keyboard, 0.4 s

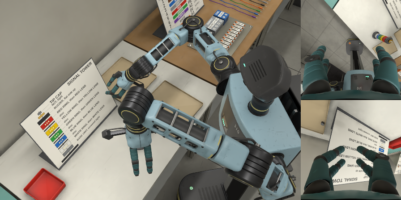R -171 1127 869, -64 76 4, -5 1 -100, 27, tips 19 -22 131, 19 22 131, -19 22 131, -19 -22 131. L -31 816 415, 0 100 0, -19 0 98, 112, tips 19 66 131, 19 -66 131, -19 -66 131, -19 66 131. Base. Camera 1331, 0 81 59, 100 0 0

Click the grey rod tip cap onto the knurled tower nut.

R> d11 f51 w74 q24 x10 thumb 0 4 -1 index 0 -6 -2 middle 0 -6 -2 ring 0 6 -3 L> d1 w1
